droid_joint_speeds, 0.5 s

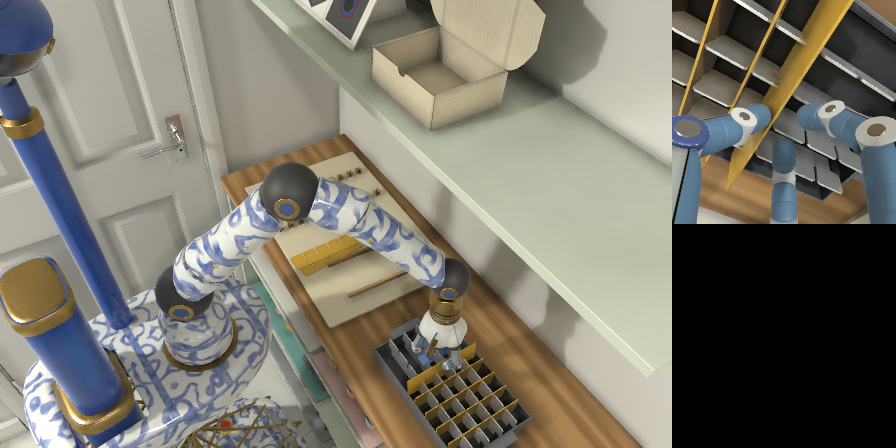R joints 34 35 -10 94 6 49 -129, 438 -340 79, 2 -5 -100, 11 99 -5, 23, tips 0 -20 147, 17 10 146, -17 9 147. Torso joints 539. Base. Camera -97 -723 1126, 41 57 -72, 80 -60 -1

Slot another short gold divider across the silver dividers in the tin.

[-0.03, 0.11, -0.06, -0.16, 0.06, 0.06, -0.04, 0.84, 0.000, 0.000, 0.000, 0.002, 0.000, 0.002, 0.000, 0.000, 0.000, 0.000, 0.000, 0.000, 0.000]
